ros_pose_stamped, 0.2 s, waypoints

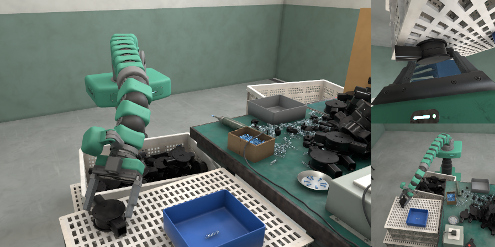R 902 -349 0, 55 -50 -67, 67 74 1, 94. Camera 1513 -467 473, -81 43 -40, 46 89 0
pose: {position: {x: 0.9018, y: -0.3495, z: -0.0003}, orientation: {x: 0.331, y: 0.851, z: -0.144, w: 0.381}}
gripper: {position: 0.0940}

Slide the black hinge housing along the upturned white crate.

pose: {position: {x: 0.9023, y: -0.3495, z: -0.0003}, orientation: {x: 0.331, y: 0.850, z: -0.144, w: 0.385}}
gripper: {position: 0.0540}
